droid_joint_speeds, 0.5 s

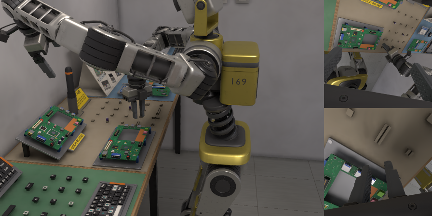R joints 75 49 -95 130 -107 84 -54, 310 -151 916, 0 1 -100, -69 -72 0, 22. L joints 126 43 -109 74 -36 91 -139, 475 180 1243, -9 -54 -83, 16 -83 53, 110. Torso joints 461. Base. Camera -37 1197 1569, 17 -90 -41, -98 -18 -2

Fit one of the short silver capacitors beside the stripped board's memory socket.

[-0.15, 0.85, 0.09, -0.14, 0.05, -0.25, 0.28, 0.80, 0.00, 0.00, 0.00, 0.00, 0.00, 0.00, 0.00, 0.00, 0.000, 0.000, 0.000, 0.000]
